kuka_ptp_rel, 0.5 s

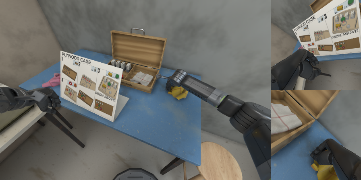R joints 69 35 -73 76 37 -66 62, 642 -233 14, 2 0 -100, 97 -26 2, 0, tips 17 47 123, 26 47 125, 6 44 124, -10 43 56, -22 42 51. L joints 73 92 -64 138 65 -70 55, 372 342 177, 0 0 -100, -100 -8 0, 17, tips 15 -31 124, 21 -63 125, 4 -63 125, -13 -63 122, -28 -65 109. Torso joints 251. Base. Head 0 42. Camera 114 1 560, 69 0 -72, 0 -100 0

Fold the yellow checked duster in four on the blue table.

R: PTP_REL {A1 2.08, A2 2.58, A3 -1.00, A4 3.03, A5 4.30, A6 1.63, A7 -5.59}
R: GRIP(13.1)
R: SET_thumb({thumb_x -2.5, thumb_y -37.9, thumb_z 11.6})
R: SET_index({index_x 4.2, index_y 27.2, index_z 4.7})
R: SET_middle({middle_x 3.3, middle_y 30.9, middle_z 6.8})
R: SET_ring({ring_x 0.5, ring_y -1.5, ring_z 5.5})
R: SET_little({little_x 0.5, little_y -3.3, little_z 6.3})
L: PTP_REL {A1 -0.22, A2 -0.03, A3 -0.23, A4 -0.04, A5 -0.31, A6 0.23, A7 0.10}
L: GRIP(17.5)
SET_torso({t1 1.4})
